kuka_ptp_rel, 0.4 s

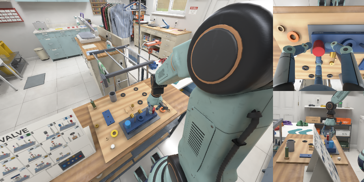R joints 24 1 130 6 40 -88, 294 -136 98, 1 0 -100, 51 86 0, 42, tips 0 -29 146, 25 15 146, -25 15 146. Torso joints 243. Base. Camera 43 165 634, 60 -39 -69, -55 -84 0

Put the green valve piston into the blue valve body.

PTP_REL {A1 0.20, A2 -2.11, A3 -1.03, A4 -0.31, A5 3.11, A6 0.25}
GRIP(44.4)
